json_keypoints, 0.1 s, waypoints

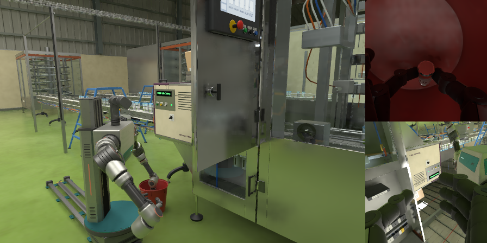R 381 -488 632, -1 100 1, -100 -1 5, 36, tips 0 -27 145, 23 26 147, 0 26 147, -23 27 147. L 212 472 71, 0 1 -100, 38 -92 0, 14, tips 0 16 144, 23 -77 145, 0 -16 146, -23 -87 142. Base. Camera 613 -1653 1248, -5 98 -17, 100 5 -2
{"right": {"points": [382.1, -607.9, 631.2, 409.3, -487.7, 630.8, 353.4, -488.1, 633.6], "thumb": [0.0, -27.4, 144.5], "index": [23.0, 26.2, 146.8], "middle": [0.0, 26.4, 146.8], "ring": [-23.0, 26.6, 146.9]}, "left": {"points": [211.4, 471.5, 190.7, 218.1, 456.6, 70.7, 205.2, 487.8, 70.8], "thumb": [0.0, 15.9, 143.7], "index": [23.0, -77.2, 145.5], "middle": [0.0, -15.6, 145.6], "ring": [-23.0, -86.6, 141.6]}, "base": [0.0, 0.0, 0.000]}

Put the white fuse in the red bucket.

{"right": {"points": [382.6, -607.4, 631.5, 409.8, -487.3, 631.2, 353.9, -487.6, 633.8], "thumb": [0.0, -27.8, 144.6], "index": [23.0, 25.6, 146.9], "middle": [0.0, 25.5, 146.6], "ring": [-23.0, 26.1, 146.2]}, "left": {"points": [210.6, 471.2, 171.2, 215.5, 462.8, 51.2, 207.9, 481.4, 51.3], "thumb": [0.0, -8.9, 130.5], "index": [23.0, -77.1, 145.5], "middle": [0.0, 22.5, 122.4], "ring": [-23.0, -88.8, 139.9]}, "base": [-0.5, -0.4, 0.001]}
